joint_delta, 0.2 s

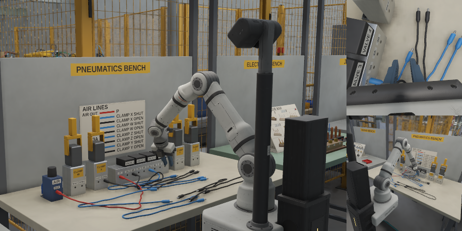R joints -4 36 97 -42 46 103, 657 -69 80, 16 -47 -87, -94 -33 0, 24. Torso joints 479. Base. Camera -955 1321 633, 74 -65 -15, -66 -75 0

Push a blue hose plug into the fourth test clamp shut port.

R498523458529560555500 B500500500
